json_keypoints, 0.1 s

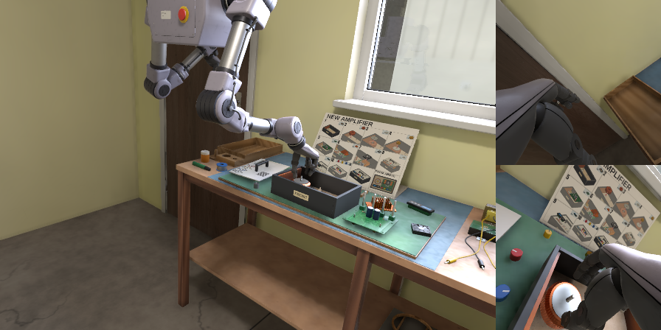R 288 -307 88, 3 -1 -100, 98 -22 3, 54, tips 14 11 125, 23 80 126, 5 80 126, -12 41 61, -27 39 55. L 440 320 353, 0 0 -100, -100 0 0, 96, tips 15 12 123, 26 -105 124, 5 -106 125, -16 -106 122, -40 -102 103. Base. Camera -809 -943 536, 73 60 -32, 65 -75 7
{"right": {"points": [284.9, -305.6, 207.8, 252.0, -298.4, 86.8, 324.2, -314.7, 88.8], "thumb": [14.4, 10.7, 124.6], "index": [23.5, 79.7, 125.6], "middle": [5.0, 79.7, 125.5], "ring": [-11.5, 41.2, 60.9], "little": [-27.3, 38.6, 55.4]}, "left": {"points": [440.0, 320.0, 473.2, 381.7, 320.0, 353.3, 497.7, 320.2, 353.0], "thumb": [15.0, 12.0, 123.1], "index": [25.9, -105.5, 124.4], "middle": [5.0, -106.2, 125.3], "ring": [-16.1, -106.3, 121.7], "little": [-39.7, -102.0, 103.2]}, "base": [0.0, 0.0, 0.000]}

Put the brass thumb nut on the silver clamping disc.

{"right": {"points": [313.1, -315.9, 230.9, 275.1, -311.6, 110.0, 356.2, -323.7, 111.9], "thumb": [14.4, 8.1, 124.6], "index": [23.9, 84.3, 125.6], "middle": [5.0, 84.3, 125.5], "ring": [-11.5, 40.2, 64.5], "little": [-27.3, 37.6, 58.0]}, "left": {"points": [440.0, 320.2, 473.4, 381.6, 320.2, 353.5, 497.6, 320.4, 353.2], "index": [25.9, -105.4, 124.4]}, "base": [-0.1, 0.1, 0.000]}
